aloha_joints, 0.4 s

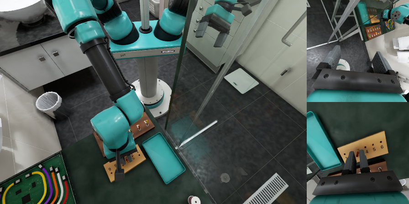R joints -9 53 85 -36 31 -160, 782 -152 68, 30 8 -95, 26 -97 0, 13. L joints -5 -1 136 55 8 -51, 424 213 264, 63 -42 -65, -11 -88 46, 86. Camera 890 -66 630, -50 7 -86, 13 99 0
[-0.085, -0.020, 2.371, 0.955, 0.147, -0.885, 0.91, -0.157, 0.933, 1.489, -0.621, 0.538, -2.794, 0.13]

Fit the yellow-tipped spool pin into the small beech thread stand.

[-0.086, -0.020, 2.371, 0.952, 0.146, -0.881, 0.91, -0.220, 0.823, 1.643, -0.681, 0.523, -2.638, 0.13]
